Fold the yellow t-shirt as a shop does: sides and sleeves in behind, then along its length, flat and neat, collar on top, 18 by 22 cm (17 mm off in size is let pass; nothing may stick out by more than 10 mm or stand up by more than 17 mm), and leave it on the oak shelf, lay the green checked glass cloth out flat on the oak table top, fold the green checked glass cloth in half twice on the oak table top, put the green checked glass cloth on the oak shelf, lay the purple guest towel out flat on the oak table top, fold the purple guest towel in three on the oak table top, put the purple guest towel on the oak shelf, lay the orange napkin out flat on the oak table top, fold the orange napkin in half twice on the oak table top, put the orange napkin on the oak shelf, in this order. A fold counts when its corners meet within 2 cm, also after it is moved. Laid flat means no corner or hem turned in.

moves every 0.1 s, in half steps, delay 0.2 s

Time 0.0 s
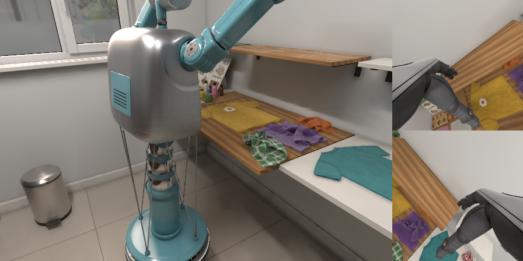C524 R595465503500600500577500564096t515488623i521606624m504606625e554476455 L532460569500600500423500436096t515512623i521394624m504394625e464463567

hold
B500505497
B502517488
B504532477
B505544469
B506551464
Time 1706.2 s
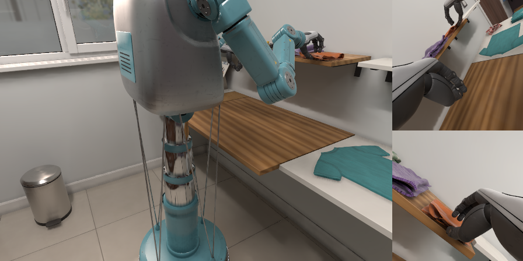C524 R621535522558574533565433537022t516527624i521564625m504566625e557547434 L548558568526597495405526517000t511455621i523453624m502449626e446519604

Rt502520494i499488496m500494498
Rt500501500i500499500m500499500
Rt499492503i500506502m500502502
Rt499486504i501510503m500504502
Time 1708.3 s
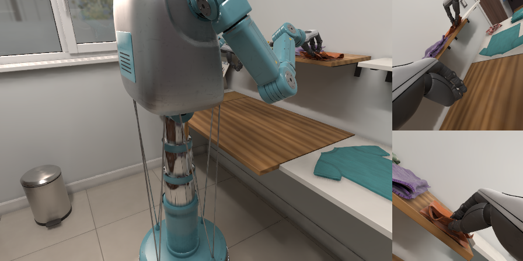C524 R621534522558574533564433537000t515537626i521551626m504549627e557546434 L548558568526597495405526517000t511455621i523453624m502449626e446519604

R498498499
hold
R500496500m500494497
R500494500
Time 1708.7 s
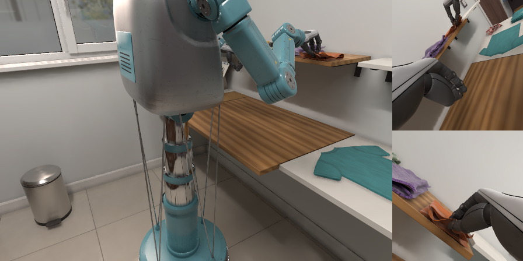C524 R621533522558574533564433537000t516538626i523550626m504548626e557546434 L548558568526597495405526517000t511455621i523453624m502449626e446519604

R502492501
R502494501
R502496501
hold
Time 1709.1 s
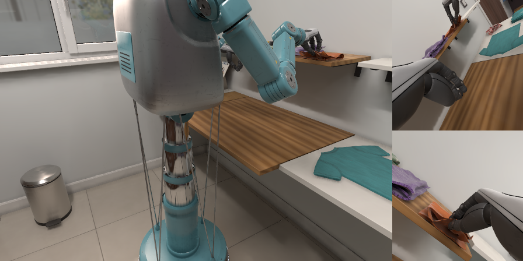C524 R621532522558574533564433537000t516538626i523550626m503548626e557546434 L548558568526597495405526517000t511455621i523453624m502449626e446519604

R500498500
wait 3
R502500501
R503500502
R505500503
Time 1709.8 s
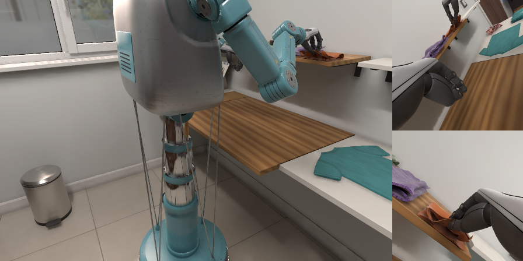C524 R621532522558574533564433537000t516538626i523550626m503548626e558546434 L548558568526597495405526517000t511455621i523453624m502449626e446519604

R509500505
R509498505
R509498505e509494501
R509500505
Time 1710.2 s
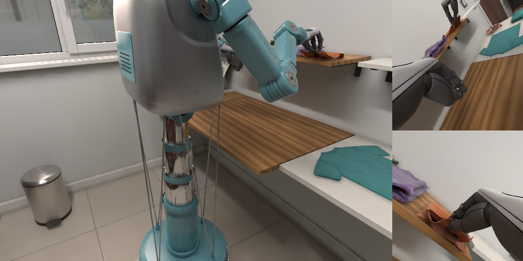C524 R622532523558574533564433537000t516538626i523550626m503548626e558545435 L548558568526597495405526517000t511455621i523453624m502449626e446519604

R509500505
R507500504
hold
R502500501
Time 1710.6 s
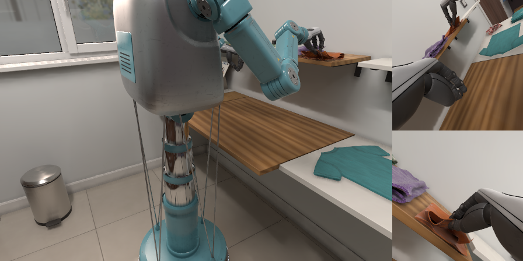C524 R624531524558574533564433537000t516538626i523550626m503548626e560544436 L548558568526597495405526517000t511455621i523453624m502449626e446520604

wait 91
R500502500
R500506500501500498500
R500508500
R500510500502500497500
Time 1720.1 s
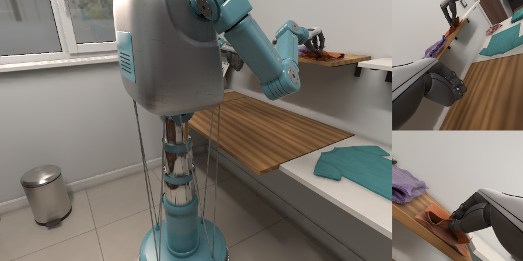C524 R624532524558574533564433537000t516538626i523550626m503548626e560544436 L548558568526597495405526517000t511455621i523453624m502449626e446519604

R500512500
R500512500503500499500
R500508500501500498500
R500506500501500498500
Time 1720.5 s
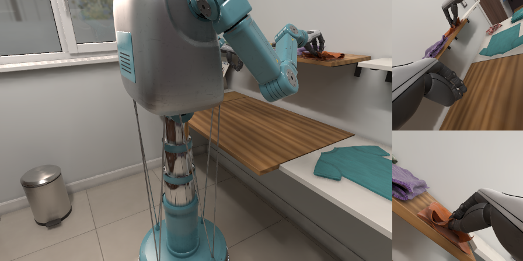C524 R624534524559573534563432536000t516538626i523550626m503548626e558545435 L548558568526597495405526517000t511455621i523453624m502449626e446519604

hold
hold
hold
hold
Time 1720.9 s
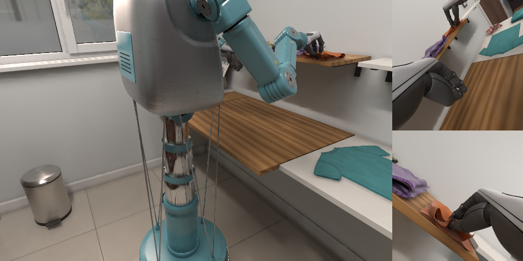C524 R624535524560572535563431536000t516538626i523550626m503548626e557546435 L548558568526597495405526517000t511455621i523453624m502449626e446519604

R504498500496500507500t501515495i498492497m501497498
R506496501492500514500t500506497i498500499m501504499
R509496505488500521500t500496498i499510500m500513500
R509496505485500526500t500493498m500514500
R509494505484500528500t500492499i499514499m500512500
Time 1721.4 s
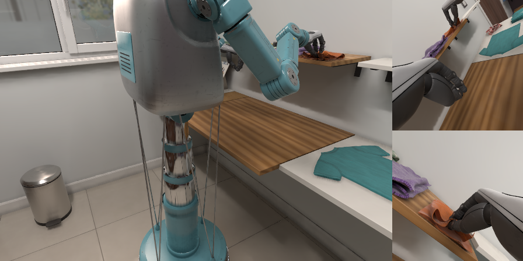C524 R625535524555577532567437538000t515538625i522551626m504550625e559545436 L548558568526597495405526517000t511455621i523453624m502449626e446519604

R506496506483500529500i500508499m500505500
R504498505483500529500t500498501i500503500
R505500503484500528500
R505500503484500528500
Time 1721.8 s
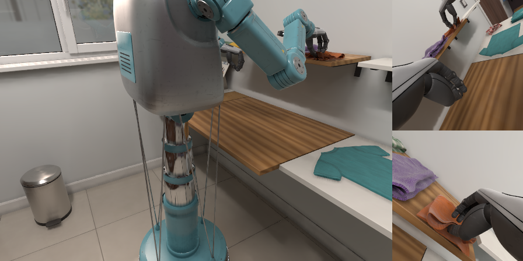C524 R626535525537590521578457545018t515531624i521564625m504563625e566538442 L548558568526597495405526517000t511455621i523453624m502449626e446519604

R503502502484500528500
R503504502484500528500
R503504502484500528500e521456528
R503502502485500526500e523454520
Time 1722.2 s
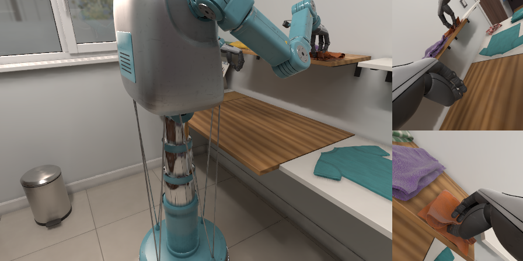C524 R626535525518598510585480549017t515531625i521563625m504563625e570530450 L548558568526597495405526517000t511455621i523453624m502449626e446519604

R503504502488500521500e522456515
R503504502490500517500
R504504500493500512500
R502502501496500507500
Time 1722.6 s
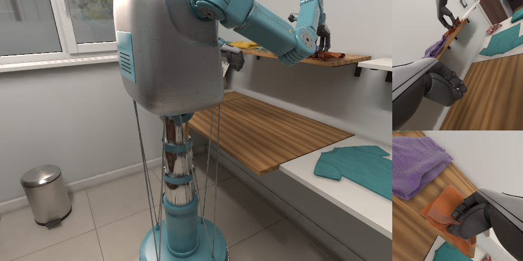C524 R626536525500600500587500550017t515531625i521563625m504563625e575521454 L548558568526597495405526517000t511455621i523453624m502449626e446520604

R500500500
hold
hold
Rt500498500i500502500m500502500
R498502499t500493500i500507500m500507500
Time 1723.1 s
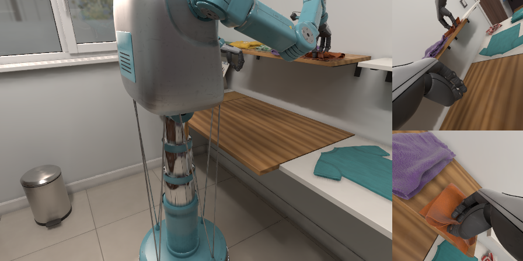C524 R626537525495600497587505550017t515531625i521563625m504563625e575518457 L548558568526597495405526517000t511455621i523453624m502449626e446519604

R497502498t500487500i500513500m500513500
R495500497t500484500i500516500m500516500e506498490
R493500496501500498500e506500485
R493500496502500497500i500508500
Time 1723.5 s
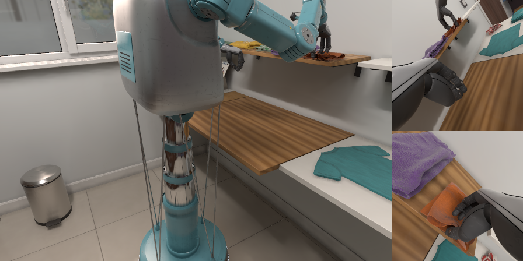C524 R626537525495600497587505550035t515522625i521572625m504572625e575518456 L548558568526597495405526517000t511455621i523453624m502449626e446519604

R492502498502500497500i500502500
R495502497502500497500
R495502497503500495500
R493502496504500493500
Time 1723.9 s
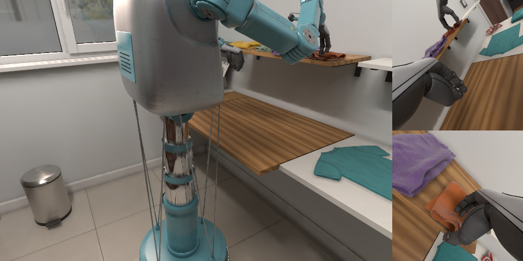C524 R624537524498600499587503550053t515513625i521581626m504581625e576519454 L548558568526597495405526517000t511455621i523453624m502449626e446519604

R491502495505500491500
R491502495505500491500
R493504496504500493500
R495502497504500493500
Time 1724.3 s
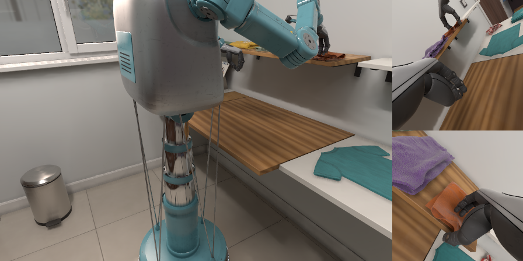C524 R623537523504600502587496550053t515513625i521581626m504581625e575523451 L548558568526597495405526517000t511455621i523453624m502449626e446519604

R497504498504500493500
R497502498
R498502499501500498500
hold
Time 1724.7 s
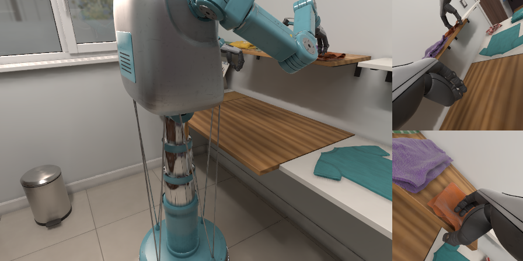C524 R622538523509600505586490549054t515513625i521581626m504581625e574526448 L548558568526597495405526517000t511455621i523453624m502449626e446519604

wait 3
Rm501499500
R500500500499500502500
R502500501498500503500
R502500501497500505500
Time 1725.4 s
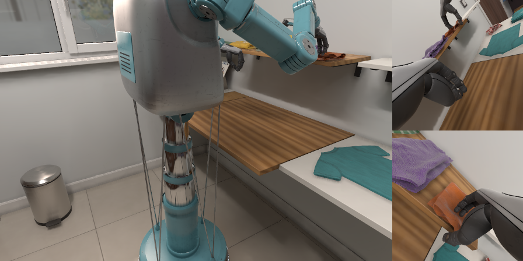C524 R622538523509599505586490549054t515513625i521581626m504581625e574526447 L548558568526597495405526517000t511455621i523453624m502449626e446519604

R503500502497500505500
R505500503497500505500
R508500507499500506500
R510500506499500506500m499500501
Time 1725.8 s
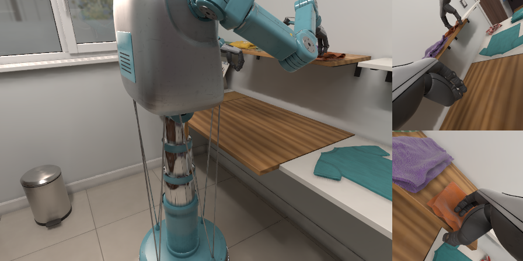C524 R623538523506600503587494549053t515512625i521581626m505580625e574525449 L548558568526597495405526517000t511455621i523453624m502449626e446519604

R512500507497500505500m499501501
R512500507
R509502508498500503500m500502500
R509502505498500503500m500503500
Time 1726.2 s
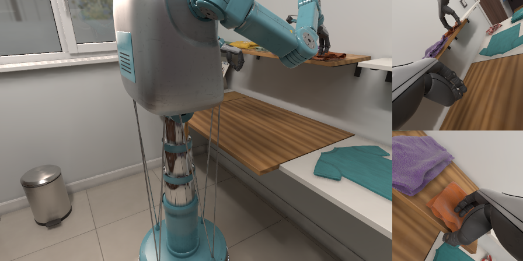C524 R625537524502600501587498549052t515512625i521581625m504579625e575522451 L548558568526597495405526517000t511455621i523453624m502449626e446519604

R507502504
R505502503499500502500
Rm500503501
hold
